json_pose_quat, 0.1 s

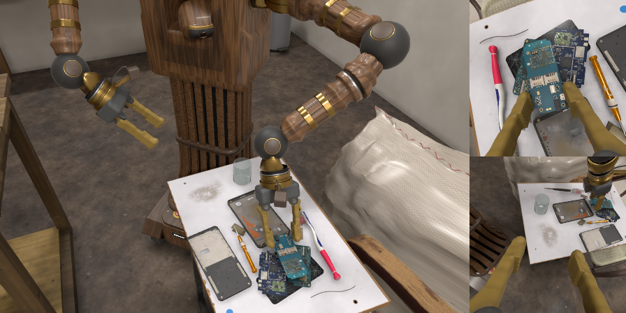R 441 59 806, -26 65 -71, 93 36 0, 62. L 497 399 653, 40 32 -86, 62 -78 0, 44. Camera 977 486 1298, -70 -29 -65, -38 92 0
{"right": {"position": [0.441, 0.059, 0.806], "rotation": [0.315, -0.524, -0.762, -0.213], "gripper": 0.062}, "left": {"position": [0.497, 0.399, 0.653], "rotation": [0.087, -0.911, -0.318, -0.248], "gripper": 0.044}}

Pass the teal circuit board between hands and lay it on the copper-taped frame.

{"left": {"position": [0.493, 0.386, 0.677], "rotation": [0.069, -0.931, -0.253, -0.254], "gripper": 0.036}}
